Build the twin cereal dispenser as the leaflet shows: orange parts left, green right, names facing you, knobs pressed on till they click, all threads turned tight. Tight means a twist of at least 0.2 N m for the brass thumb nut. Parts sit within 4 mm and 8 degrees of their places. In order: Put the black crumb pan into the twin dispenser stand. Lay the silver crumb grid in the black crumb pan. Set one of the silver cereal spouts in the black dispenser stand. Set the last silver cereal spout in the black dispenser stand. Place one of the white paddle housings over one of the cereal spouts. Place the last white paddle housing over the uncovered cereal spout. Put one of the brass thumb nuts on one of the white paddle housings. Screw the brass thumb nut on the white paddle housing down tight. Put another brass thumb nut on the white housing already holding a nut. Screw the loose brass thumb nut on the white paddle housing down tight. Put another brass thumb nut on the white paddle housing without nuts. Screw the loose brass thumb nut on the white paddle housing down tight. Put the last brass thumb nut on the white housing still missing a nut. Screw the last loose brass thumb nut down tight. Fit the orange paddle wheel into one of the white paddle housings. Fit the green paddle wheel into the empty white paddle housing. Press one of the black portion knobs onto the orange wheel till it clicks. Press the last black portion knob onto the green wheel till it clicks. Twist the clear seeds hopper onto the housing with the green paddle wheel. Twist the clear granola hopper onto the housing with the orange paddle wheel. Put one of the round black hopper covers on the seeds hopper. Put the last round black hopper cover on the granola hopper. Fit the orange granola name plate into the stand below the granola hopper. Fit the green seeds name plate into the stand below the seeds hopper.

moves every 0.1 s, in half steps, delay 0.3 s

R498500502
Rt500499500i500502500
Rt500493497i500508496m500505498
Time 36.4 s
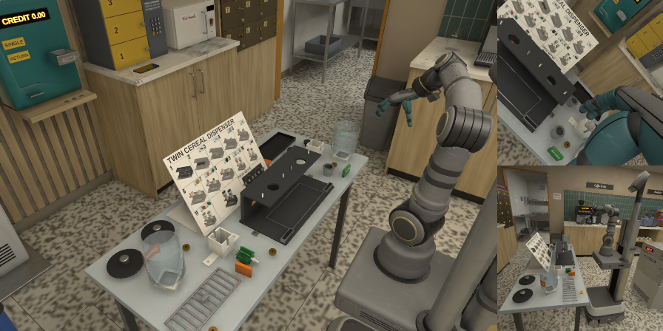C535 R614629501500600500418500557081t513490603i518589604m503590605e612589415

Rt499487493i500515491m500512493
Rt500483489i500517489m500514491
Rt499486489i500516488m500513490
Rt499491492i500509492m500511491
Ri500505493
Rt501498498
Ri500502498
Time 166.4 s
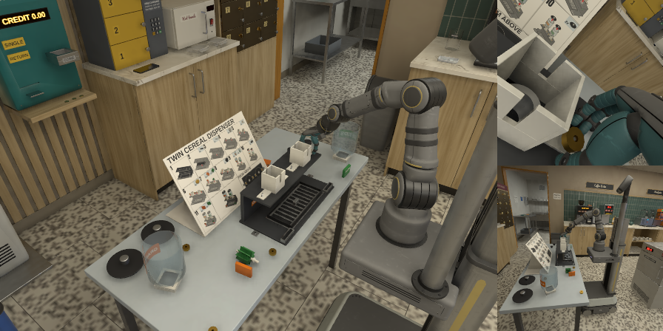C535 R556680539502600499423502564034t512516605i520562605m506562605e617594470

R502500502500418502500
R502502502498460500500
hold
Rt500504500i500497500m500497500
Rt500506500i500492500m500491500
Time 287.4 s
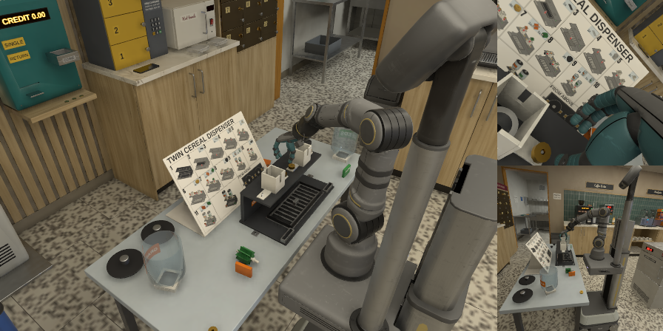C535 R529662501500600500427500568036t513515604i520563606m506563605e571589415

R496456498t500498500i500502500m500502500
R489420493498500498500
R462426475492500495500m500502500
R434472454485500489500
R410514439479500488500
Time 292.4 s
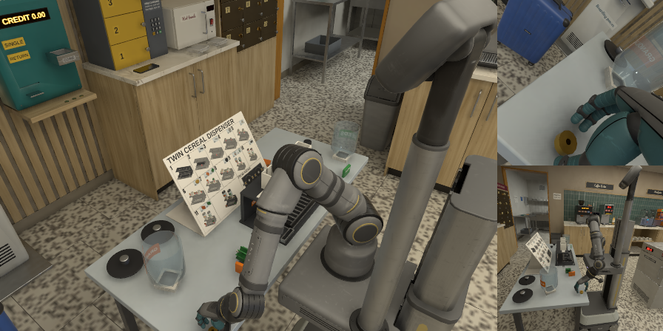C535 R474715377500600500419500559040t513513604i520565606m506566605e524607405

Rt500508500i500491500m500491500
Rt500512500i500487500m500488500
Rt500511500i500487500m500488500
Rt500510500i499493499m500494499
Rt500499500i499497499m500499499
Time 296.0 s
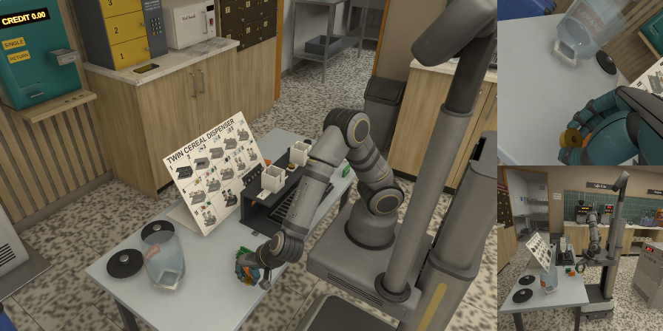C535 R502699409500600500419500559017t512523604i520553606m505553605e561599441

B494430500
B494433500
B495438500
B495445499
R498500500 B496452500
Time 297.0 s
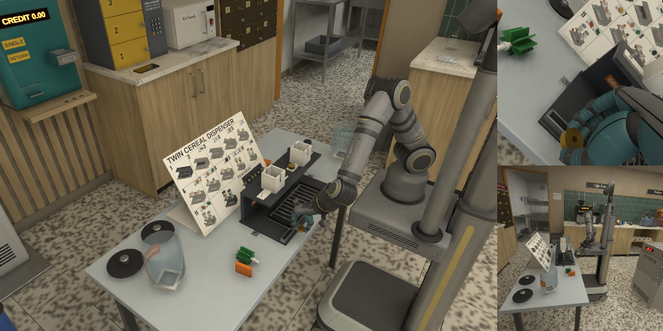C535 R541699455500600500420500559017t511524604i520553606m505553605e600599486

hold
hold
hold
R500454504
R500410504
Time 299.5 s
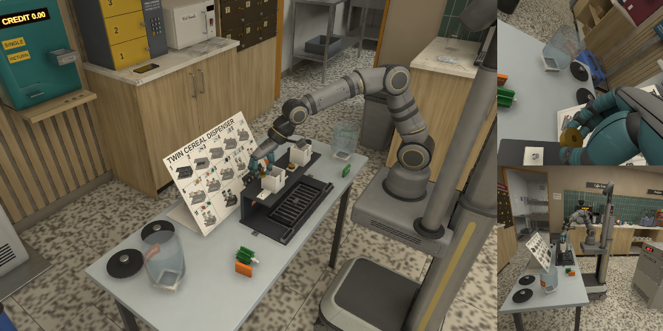C535 R509664474501600498405500469017t512524604i520554606m505553605e606598506

R502540500
hold
hold
hold
hold
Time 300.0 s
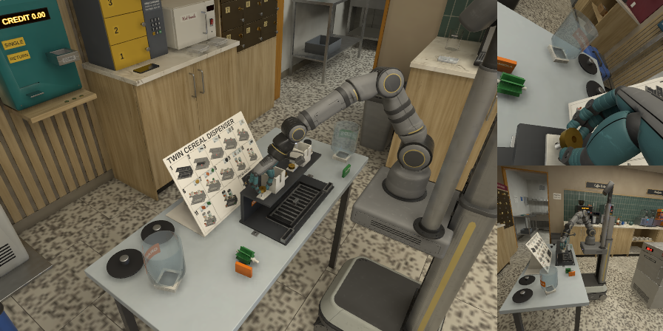C535 R509676474501600498405500469017t512523604i520553606m505553605e602599507

hold
R500500502500500504500
R502502502501500508500
R502504502
R502506502
R500508502
R500510502
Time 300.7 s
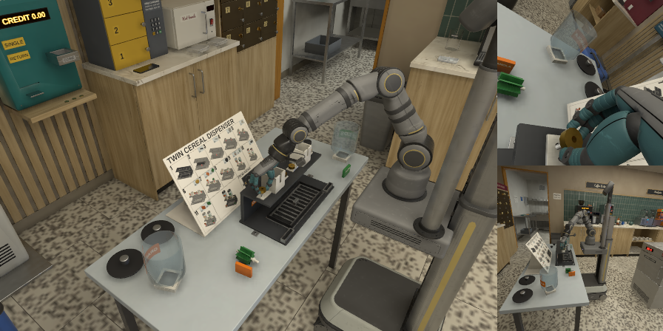C535 R509676474497600498405497469017t512523604i520553606m505553605e603599506

R500510502
R500510502
R500508502
hold
hold
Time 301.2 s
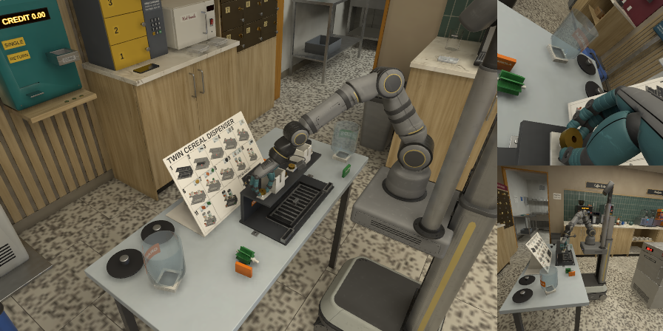C535 R509679474497600498405497469017t512523604i520553606m505553605e602599506

R500502502500532500500
R500502502498562498500e513484423
R502500500498584498500
R500500502498584500500t502510498i499494499m500497499
R500498502500560502500t501503500i500498500m500499500
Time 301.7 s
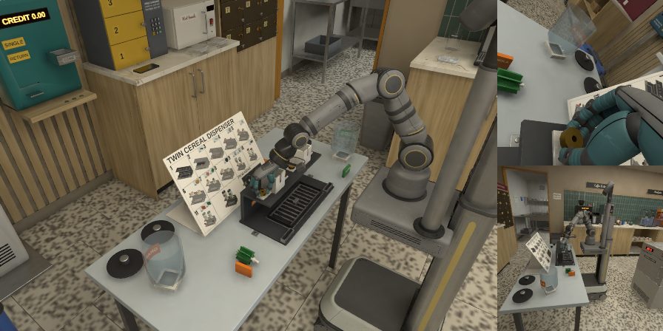C535 R509679474497600499401497485017t511523604i520553605m505553605e603598500

R498498504t501499500i500501500m500499500
R496500504500508500500t501499500m500501500
R494500504502502498500t501498500i500502500m500502500
R492502503502500496500i500503500m500503500
R490502503501500494500t501496500i500508500m500507500
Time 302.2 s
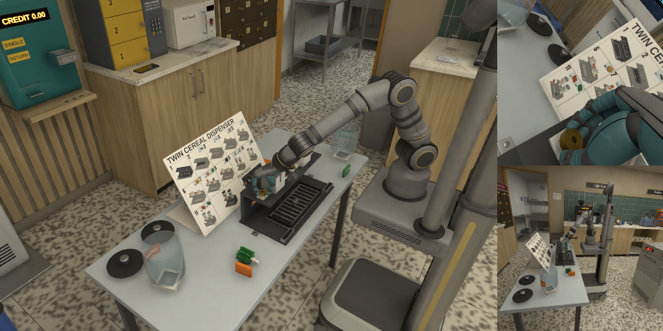C535 R509679474497600498403497524020t510521605i520553606m505553606e604598489

Rt502490499i500512499m500512499
R494500504t503486499i500513499m500513499
Rt503487499i500509500
Rt501497500
Rt500503500
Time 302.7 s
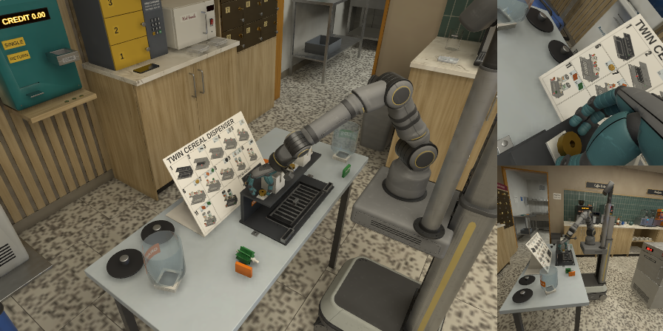C535 R507680475500600499403500524042t512510604i520565605m505565605e602599490

R500498500
R488498495
R473498490
R467500491
R469500495t500501501
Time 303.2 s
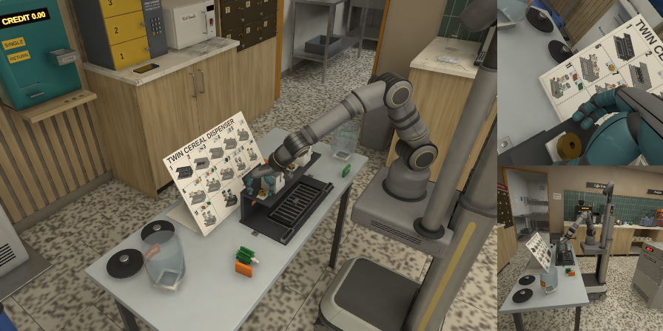C535 R507679474500600499403500524049t513508604i520570606m505570605e601599489

R470498505
R471498515t500507501
R478498526t499509500
R487498533t497509500
R501500536t494507500
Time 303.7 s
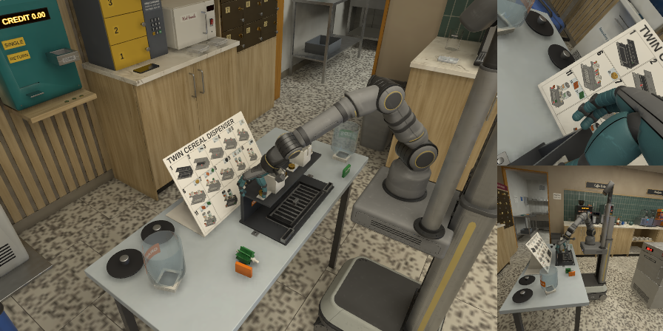C535 R500679473500600499403501524054t515504605i520570606m505570605e596603489

R515502533502500500500t492503500
R526502524t492499500
R531500513t493495500
R530500499t496492500
R527500490t498491500
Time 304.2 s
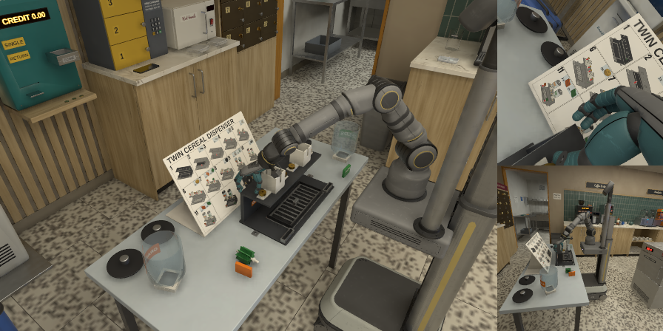C535 R500679479500600500403500525040t513518605i520570606m505570605e597602491

R518500480t501492500
R510498477t503494500
R498498474t505496500
R490498479t505498500
R481498484t506501500
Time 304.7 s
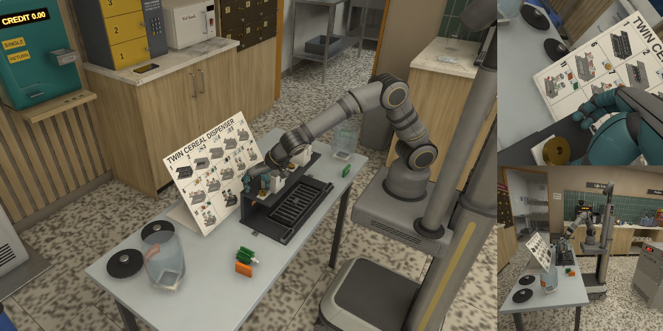C535 R505680476500600500403500524050t507507604i520570606m505570605e600600490

R475500492t504503500
R472500504t503505500
R473500514t501506500
R480498526t499507500
R487498531t497508500
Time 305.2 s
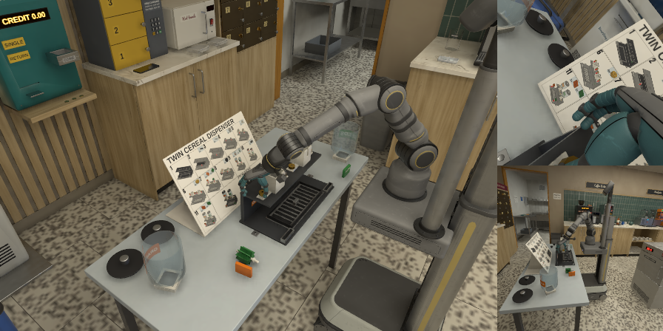C535 R501680472501600500403500524054t515503604i520570606m505570605e597603489

R501500536t495507500
R515500535t492505500
R526500524t491501500
R531502513t492496500
R530502499t494493500
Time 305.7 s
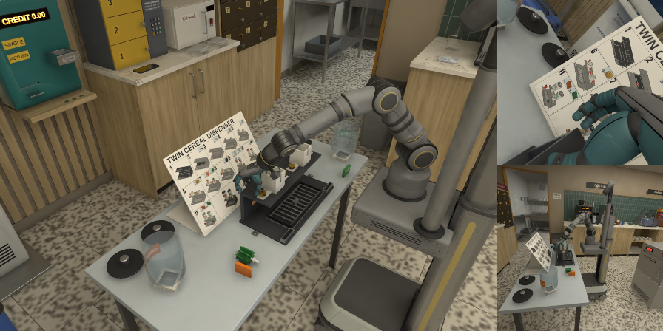C535 R499679478500600500403500525042t518516604i520570606m505570605e596603491

R527500490t497491500
R520500480t500490501
R512498475t502492501
R500500474t504495501
R490500477t505498500
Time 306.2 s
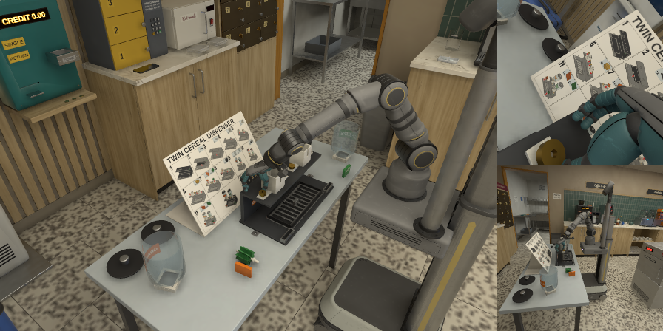C535 R504679478500600500403500525047t507510604i520570606m505570605e600600490

R481500486t505500500
R475498494t505503500
R472498504t503504500
R473498514t502507500
R480500524t499507500
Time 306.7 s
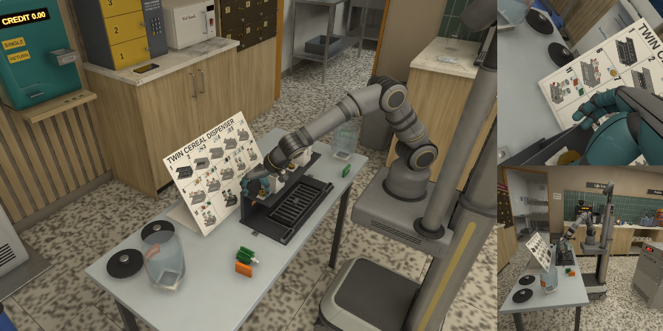C535 R502680473500600500403500524055t513502604i520570606m505570605e598602489

R487498531t497508500
R501500534t495507500
R515500535t492505500
R526502524t491501500
R531502513t491496500
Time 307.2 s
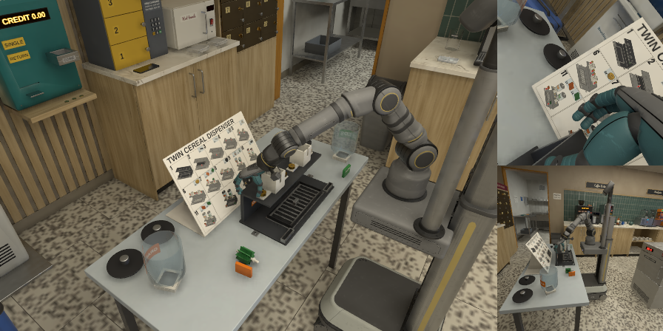C535 R498679476500600500403500525046t519512604i520570606m505570605e595603490

R530502499t493493500
R527500490t496491500
R520500480t500490501
R514498477t502493500
R514498481t504495500
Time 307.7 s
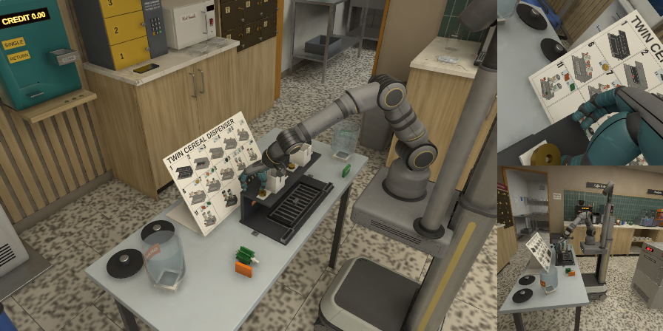C535 R504680478500600500403500525045t507513604i520570606m505570605e599600491

R517500488t505498500
R514500497t504501501
Rt502503501
Rt501503500
hold
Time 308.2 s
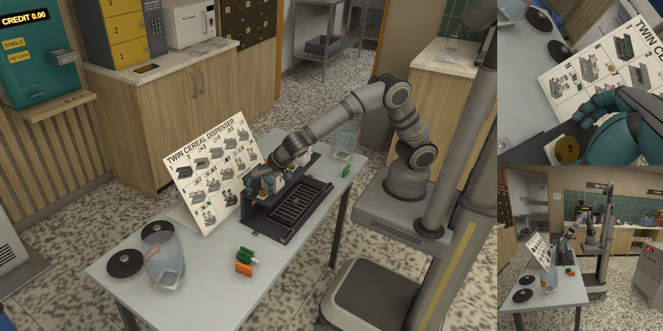C535 R507680474500600500403500524052t512506604i520570606m505570605e602599489

hold
R488498497
R473498490
R467498489
R467500495
R470500505t501505501
R471498515
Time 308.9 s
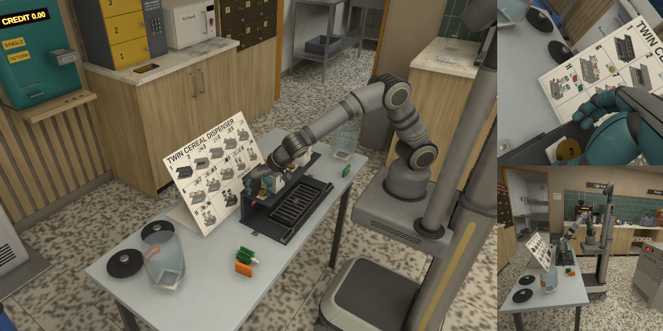C535 R504679473501600500403500524051t512506604i520570606m505570605e599601489

R478498524t499509500
R487498531t497509500
R501500536t494508499
R515500533t492504499
R526500522
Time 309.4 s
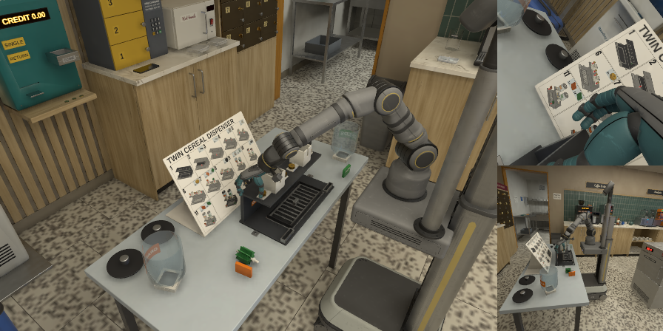C535 R498679474500600500403500525049t518508605i520570606m505570605e595604489

R531500511t494496500
R530500499t496493501
R525498488t499493501
R518500480t501493500
R510498475t503495500
